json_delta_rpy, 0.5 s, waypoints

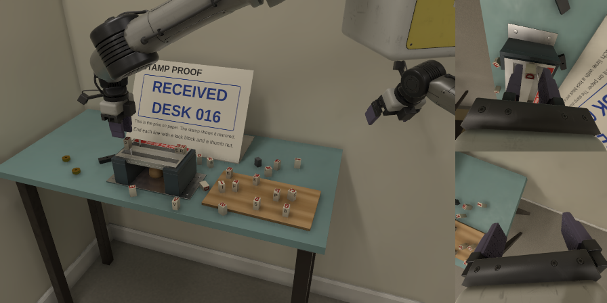R 262 -120 961, 57 0 -82, 0 -100 0, 94. L 438 610 901, 0 0 -100, 86 -51 0, 29. Base. Camera -592 498 1422, 84 -17 -52, -20 -98 0

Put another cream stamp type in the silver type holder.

{"right": {"position": {"x": 0.1, "y": 0.1, "z": 0.2}, "rotation": {"roll": 0.0, "pitch": 0.3, "yaw": -0.1}}, "left": {"position": {"x": 1.2, "y": 0.7, "z": -25.8}, "rotation": {"roll": 0.2, "pitch": -0.1, "yaw": 0.3}, "grip": 0.15}, "base": {"forward": -0.1, "left": -0.1, "turn_left": 0.0}}
